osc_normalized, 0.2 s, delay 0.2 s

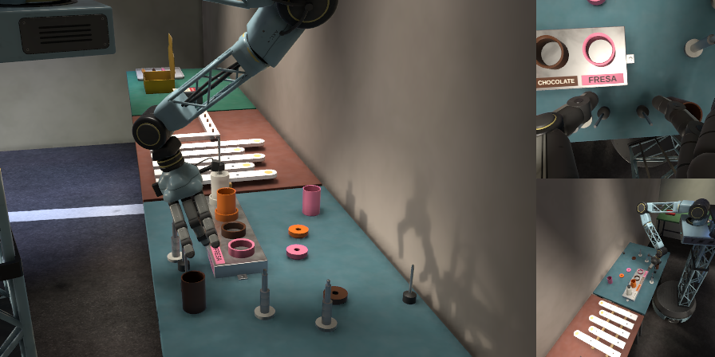R 395 68 921, 33 -13 -93, -35 -94 1, 79, tips 0 -52 176, 30 124 157, 0 50 178, -30 124 157. Camera -91 -1154 1576, 44 81 -37, 88 -48 1

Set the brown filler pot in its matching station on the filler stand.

[-0.154, -0.222, -0.034, -0.006, 0.003, -0.198, -0.05, 0.000, 0.000, 0.000, 0.000, 0.000, 0.000, 0.000, 0.000, 0.000, 0.000, 0.000, 0.000]
